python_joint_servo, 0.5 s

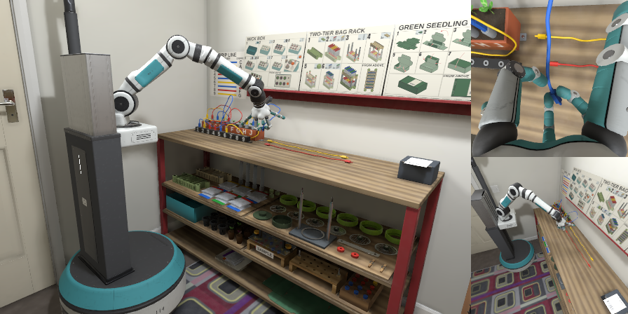R joints 38 40 81 39 47 79, 681 -335 895, 52 16 -84, -64 -58 -51, 22, tips 0 -18 133, 113 -36 129, 12 15 133, -13 15 133, -113 -37 129. Torso joints 563. Base. Camera -622 -1312 1173, 71 65 -27, 68 -74 2
arm.servo_j([0.671, 0.691, 1.418, 0.679, 0.813, 1.381])
arm.gripper.move(0.022)
arm.move_thumb(0.000, -0.018, 0.133)
arm.move_index(0.113, -0.036, 0.129)
arm.move_middle(0.012, 0.015, 0.133)
arm.move_ring(-0.013, 0.015, 0.133)
arm.move_little(-0.113, -0.037, 0.129)
torso.move(0.563)
base.move(0.000, 0.000, 0.000)

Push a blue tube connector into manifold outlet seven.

arm.servo_j([0.514, 0.434, 1.896, 1.450, 0.508, 0.869])
arm.gripper.move(0.008)
arm.move_thumb(0.000, -0.017, 0.131)
arm.move_middle(-0.002, 0.012, 0.127)
arm.move_ring(0.002, 0.011, 0.124)
